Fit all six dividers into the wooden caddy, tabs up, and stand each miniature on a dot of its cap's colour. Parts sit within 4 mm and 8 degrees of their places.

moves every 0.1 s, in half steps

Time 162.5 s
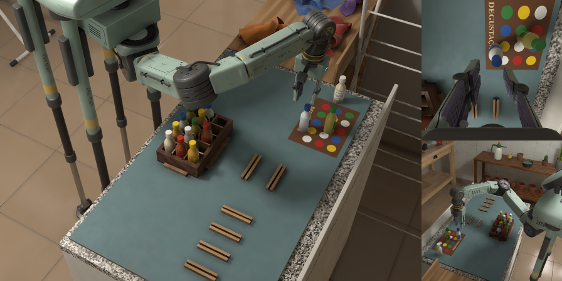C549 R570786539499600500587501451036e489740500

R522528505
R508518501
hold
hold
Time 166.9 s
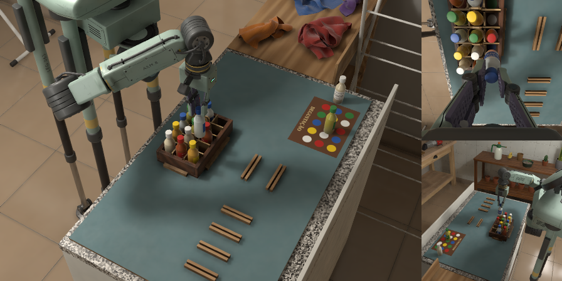C549 R491770509500600500587500451018e409743494

R500562500e472498514
R499562502e475500513
R500558500e484514502
R500556500e492524494
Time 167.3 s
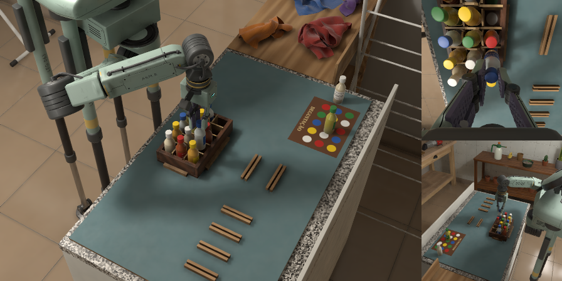C549 R491783509500600500587500451018e405744496

R500552500e492526492
R500546500e493522495
R500534500e495516496
R500522500e497510497
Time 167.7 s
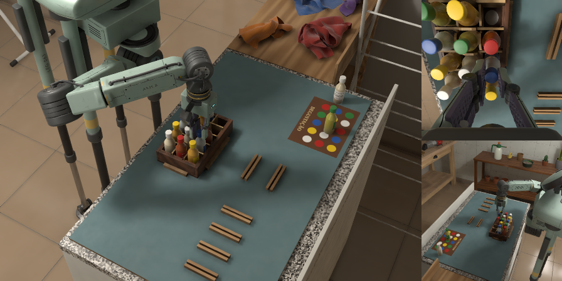C549 R491793510500600500587500451018e404749494

R500514500e496506498
hold
hold
hold
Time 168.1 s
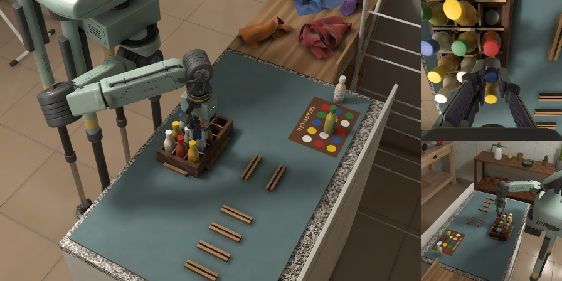C549 R491794509500600500587500451018e404750494

R500500500500500500510
R500500500500500500509
hold
hold
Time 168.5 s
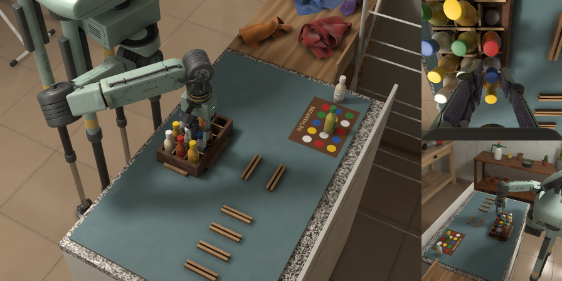C549 R491794509500600500587500451027e404750494

R500496500
R500480500
R502462501
R515454504
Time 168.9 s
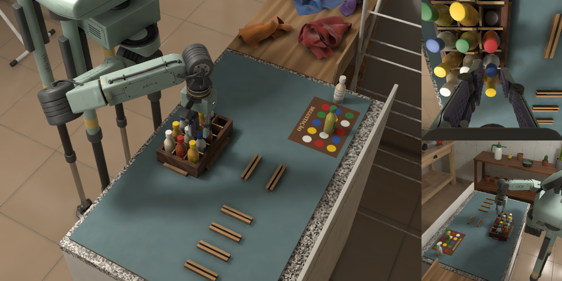C549 R491788510500600500587500450027e404748494

R535460511500500500509e539464495
R564474519e568458488
R589490525e593460481
R603498529
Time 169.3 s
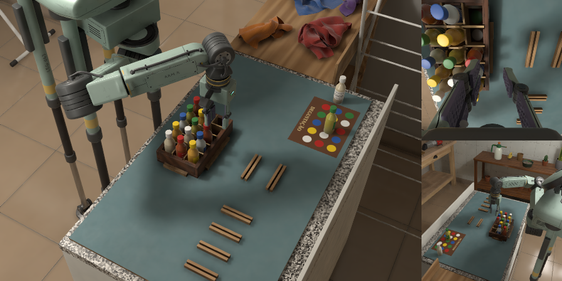C549 R507784514500600500587500451036e418740492

R607500531e620496473
R604500532e620506480
R606502532e616496493
R607500531e611492504
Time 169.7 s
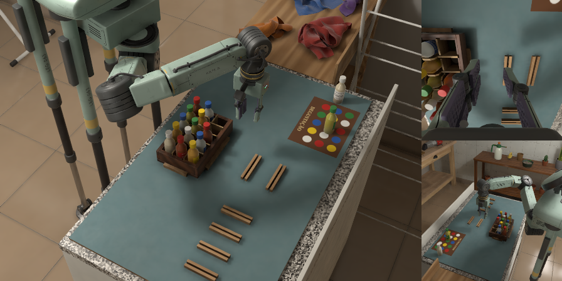C549 R529784520499600500587501451036e443738488

R607500531e618514503
R607502531e616520508
R607502531e609510521
R605500530e602500531
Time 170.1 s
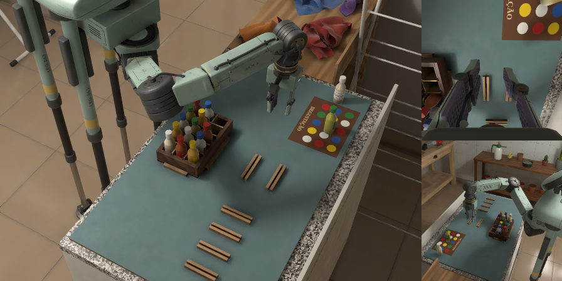C549 R551784526499600500587501451036e468740490

R605500530e597498537
R607502531e598502544
R607502531e593506551
R607500531e593508557
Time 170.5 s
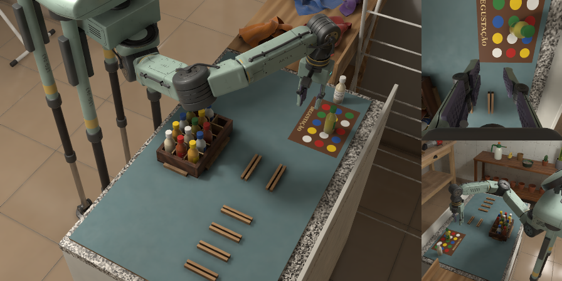C549 R574784533499600500587501450036e489741499

R603502529e589510562
R588514523e572514555
R567528516e552518540
R538530508
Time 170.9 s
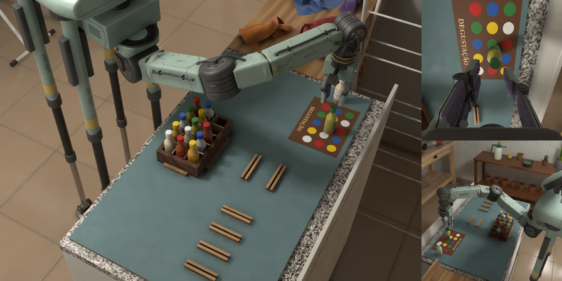C549 R589786537499600500587501450036e505743511

R516524503
R503514499
hold
hold
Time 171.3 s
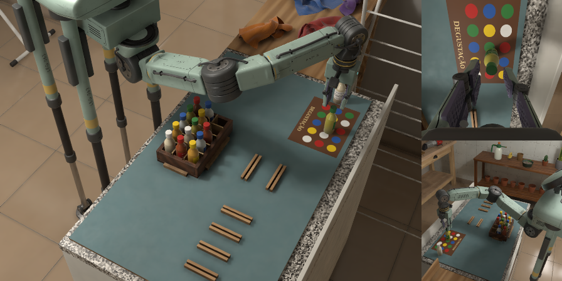C549 R591789537500600500587500450036e506745511

hold
R501516498
R499532497
R499534497
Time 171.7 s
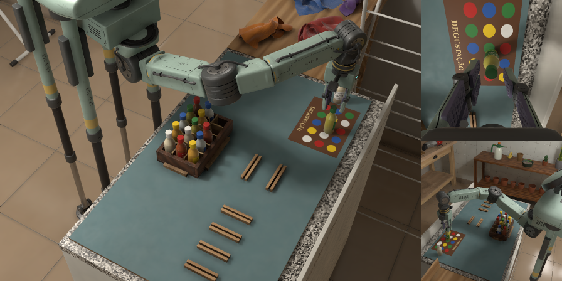C549 R591794537500600500587500451036e506747510

R499522497502500501464
R500512500
R500506500500500500500
hold
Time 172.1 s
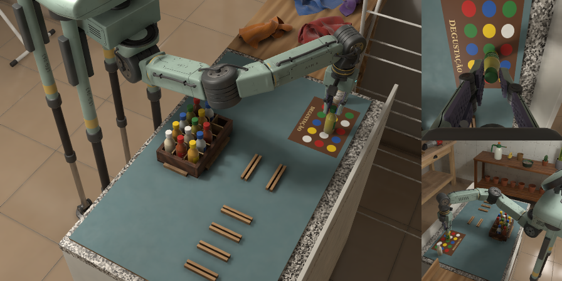C549 R591796537500600501587500451023e506749509

hold
R500500500
hold
hold
hold
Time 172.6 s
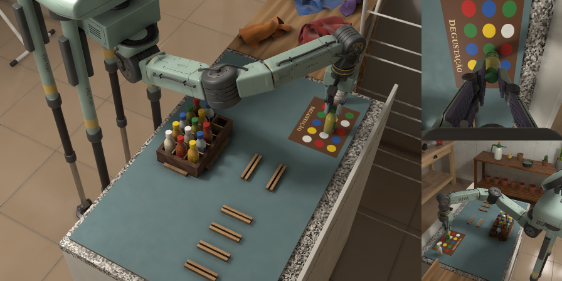C549 R591796537500600500587500451018e506749509

R500482500
R500460500e498476510
R493432501e494464513
R483414499e490458513
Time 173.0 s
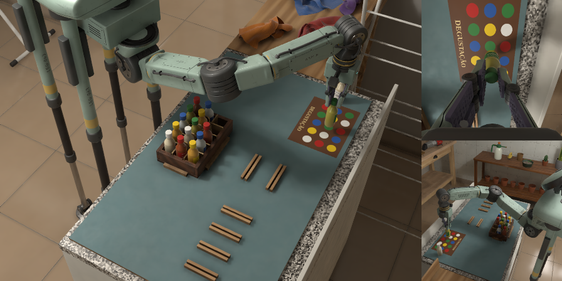C549 R590786537500600501587500451018e506745511

R468408499e479456504
R451412498e466456494
R434422498e451458481
R421434497e441462475
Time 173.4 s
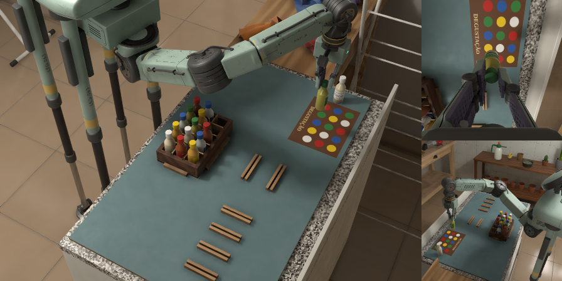C549 R579768537501600500587499451018e499735510

R409448498e430468466
R401464497e423476461
R395480496e418486458
R395494496e415494459
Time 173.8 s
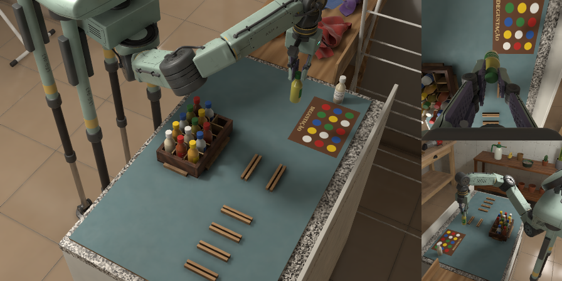C549 R558762536501600500587499451018e482730502

R392500497e413498460
R390500497e413500465
R390500497e413506469
R392500497e413510474
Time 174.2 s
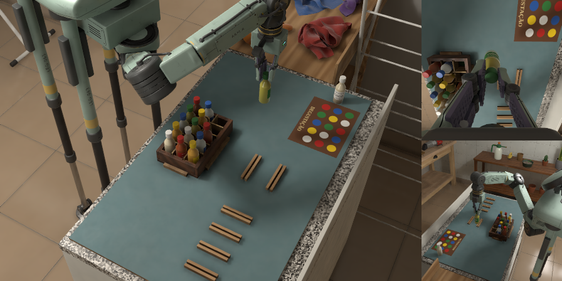C549 R538761536501600500587499451018e463730495

R393500495e414514476
R395502496e417518480
R401504497e422520484
R409506498e427522488
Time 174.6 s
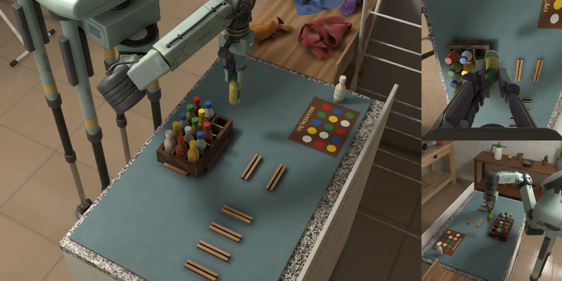C549 R514762536501600500587499450018e445733490

R434510498e445520492
R461514499
R480514500
R491510501
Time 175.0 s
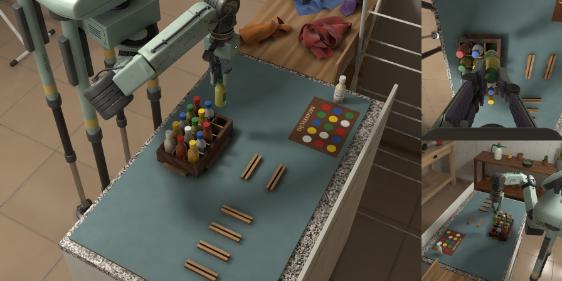C549 R506764536500600500587500451018e436737489

hold
R500502500
hold
hold
R500518500
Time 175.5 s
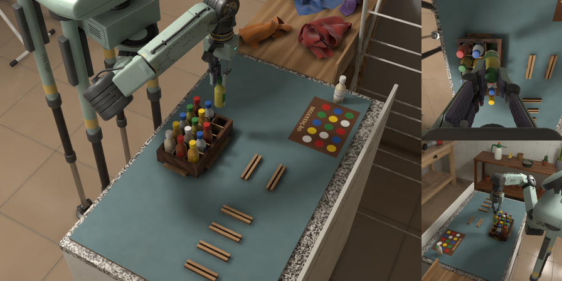C549 R506765536500600500587500451018e436737489

R503538499
R503556499
R500564500e491526490
R497562501
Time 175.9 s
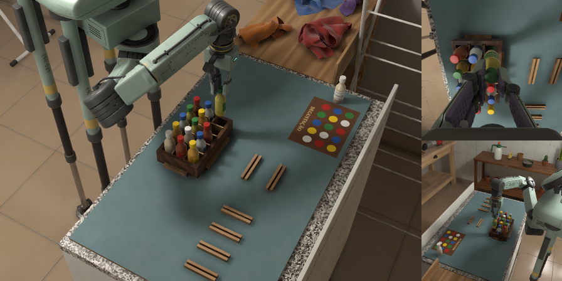C549 R506776536500600500587500450018e436742487

R500556500
R500556500
R500554500
R500544500e493516495
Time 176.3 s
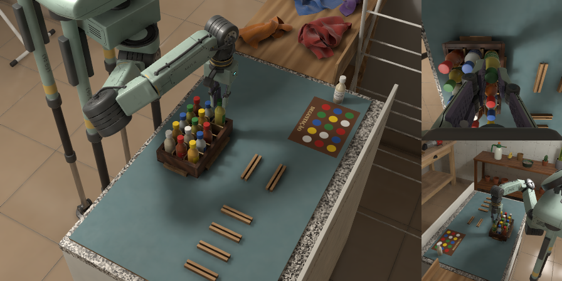C549 R506786536500600500587500451018e435748485

R500534500
R500524500
R500514500
R500506500
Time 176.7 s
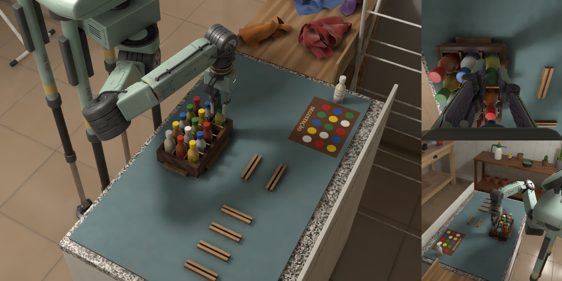C549 R506793536500600500587500451018e434750484

hold
hold
R500500500500500500510
R500500500500500500509
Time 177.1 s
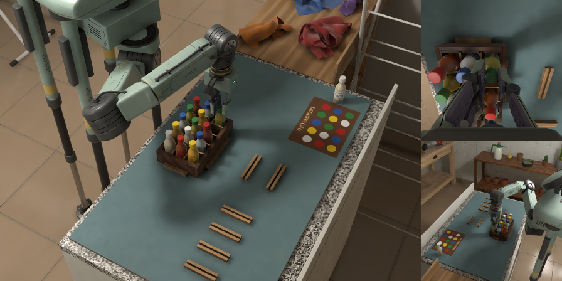C549 R506794536500600500587500451018e434750484

hold
hold
R500490500
R500470500
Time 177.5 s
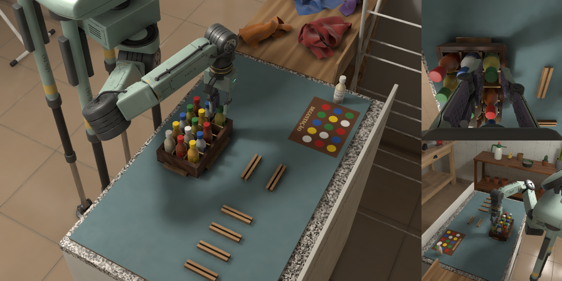C549 R506792536500600500587500451027e434750484

R507458503
R522454509
R549466519500500500509e554462510
R577482529e581458515
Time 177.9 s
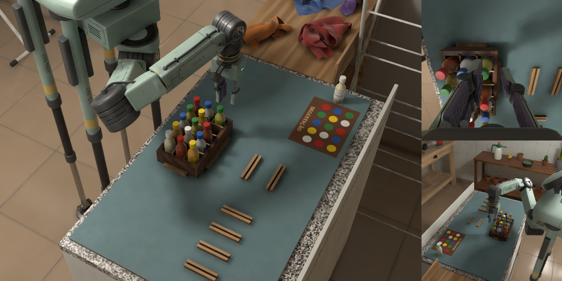C549 R511784538500600500587500450028e440744486

R596496535e599464518
R603500538e606472522
R602500537e604478527
R603500538e611502526
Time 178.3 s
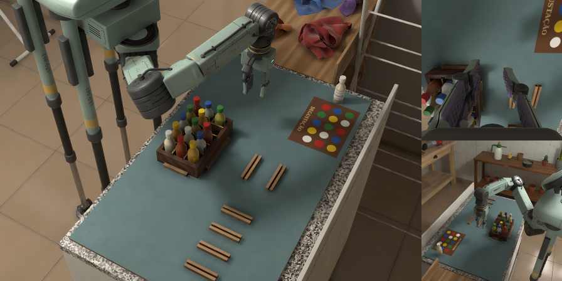C549 R535783546499600500587501450036e463738490

R603502538e613522527
R603502538e604516536
R604502541e596504545
R603500540e588498553
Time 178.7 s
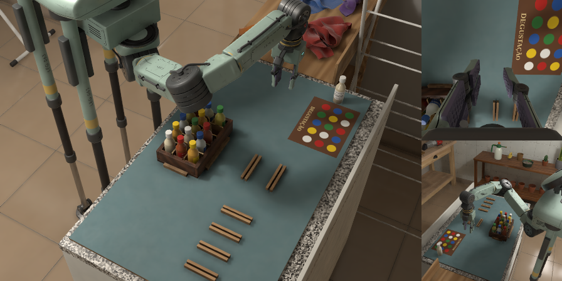C549 R554784553499600501587501451036e485740498

R602500537e583500555
R605500539e584504562
R603502538e578506566
R602502537e575508574
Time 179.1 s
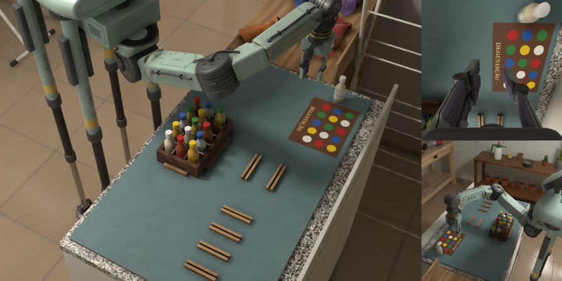C549 R579783562499600501587501450036e504741511

R602502537e571512578
R605502539e572514590
R596510535e564516589
R575522528
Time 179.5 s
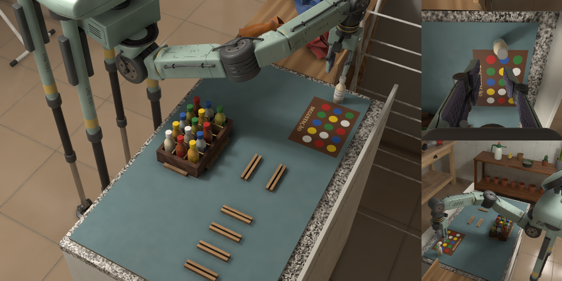C549 R599785569499600501587501451036e519743529

R549530517
R527528507
R511520500
hold
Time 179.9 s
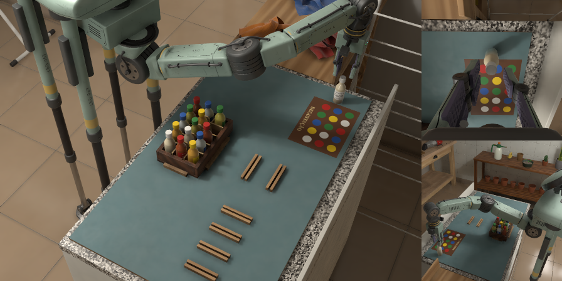C549 R604789571500600500587500451036e523747535

R500502500
hold
hold
R498516499
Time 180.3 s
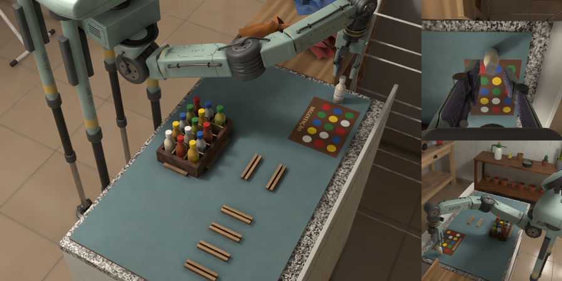C549 R604790571500600500587500450036e523747535

R497532497
R499534497
R501524498500500500464
R499512502
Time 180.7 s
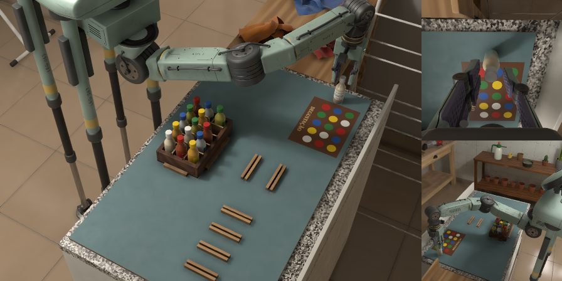C549 R604795570500600500587500451036e523750533

R500506500
R500502500
hold
hold
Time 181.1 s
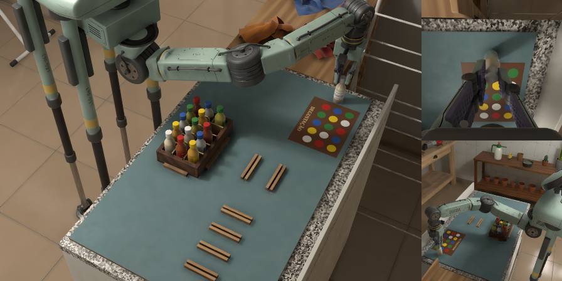C549 R604796570500600500587500450018e523751532

hold
hold
R500480500e499486508
R498458499e497476512
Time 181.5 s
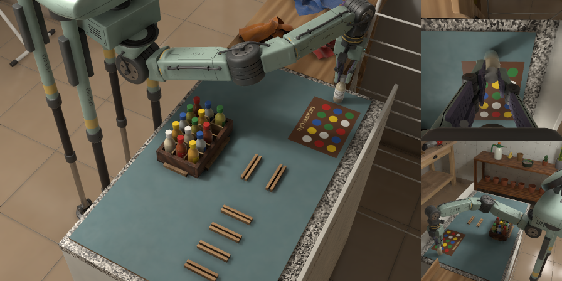C549 R604794570500600500587500450018e523750533

R493430497e493466512
R485414494e489460510
R469406487e479454498
R452412479e468454478
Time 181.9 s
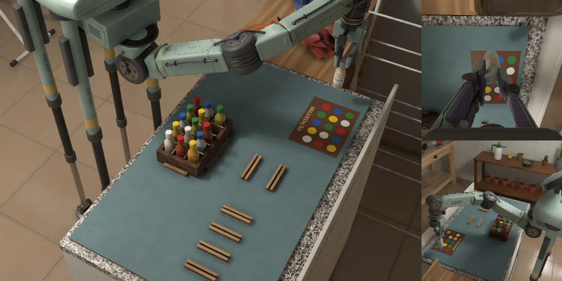C549 R599776568501600500587500450018e520742534

R435422470e455456457
R424434465e446462444
R413452460e439470435
R406466460e430476429
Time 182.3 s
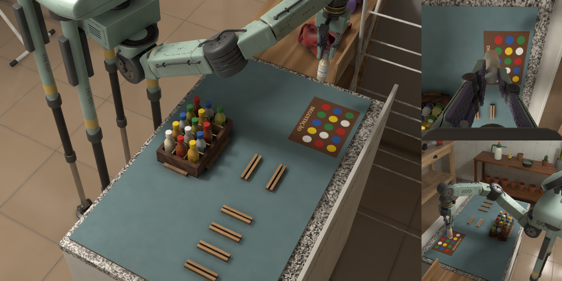C549 R585764562501600500587499451018e509733523

R403482458e427484427
R399494457e422492427
R400500455e421498431
R402502456e418502437
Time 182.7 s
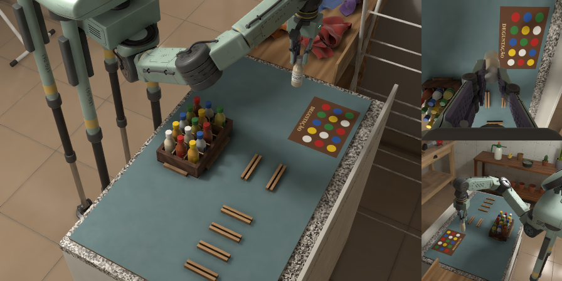C549 R561761552501600500587499451018e492731507

R400500455e416504442
R399500457e414508448
R401500457e414512452
R400502455e410518455
